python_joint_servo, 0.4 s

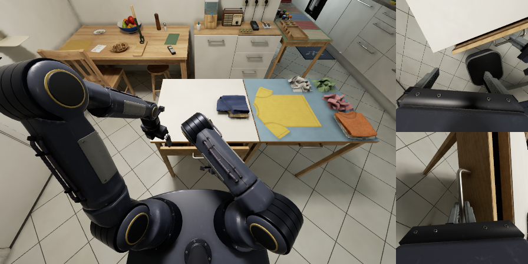R joints -38 95 -31 122 -5 -72 -53, 409 -55 737, 65 35 -68, 72 1 69, 12. L joints -17 31 -17 114 -18 39 -8, 415 195 942, 0 0 -100, -42 -91 0, 110. Torso joints 569. Base. Head 0 56. Camera 43 1 1571, 56 0 -83, 0 -100 0
right.servo_j([-0.657, 1.658, -0.540, 2.129, -0.092, -1.248, -0.922])
right.gripper.move(0.012)
left.servo_j([-0.299, 0.545, -0.295, 1.985, -0.322, 0.672, -0.134])
left.gripper.move(0.110)
torso.move(0.569)
base.move(0.000, 0.000, 0.000)
head.move(-0.001, 0.979)

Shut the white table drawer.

right.servo_j([-0.646, 1.723, -0.548, 2.049, 0.013, -1.343, -0.971])
right.gripper.move(0.009)
